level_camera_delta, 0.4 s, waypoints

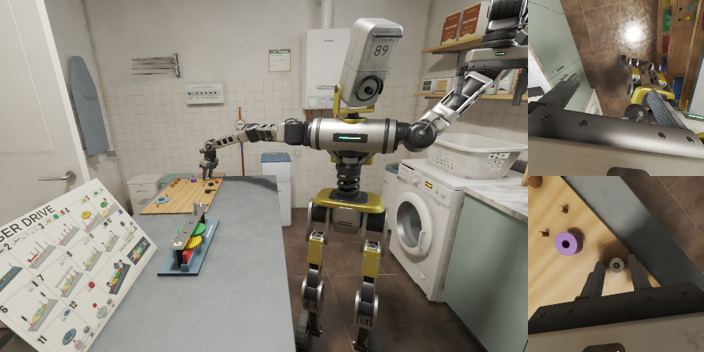R -356 478 1449, -25 95 16, 52 0 85, 38. L 562 42 674, 0 100 0, -92 0 40, 110. Base. Camera 507, -1 32 95, 100 3 0

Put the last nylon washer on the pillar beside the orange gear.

R500500500500500500462 B500500500
